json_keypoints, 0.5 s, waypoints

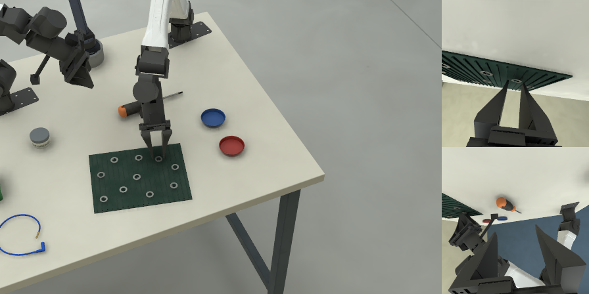R 207 -85 121, 33 72 -61, -93 35 -8, 75. L 479 -27 20, 64 -26 -72, 38 92 0, 26. Camera 1582 -594 1398, -55 39 -74, 55 83 2
{"right": {"points": [168.0, -172.1, 194.0, 251.4, -102.2, 124.5, 162.8, -68.7, 116.9]}, "left": {"points": [402.2, 4.8, 106.5, 487.6, -5.6, 19.8, 469.9, -48.3, 19.7]}}

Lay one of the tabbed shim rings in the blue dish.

{"left": {"points": [402.5, 4.4, 102.0, 487.8, -9.0, 16.0, 471.9, -47.1, 16.2]}}
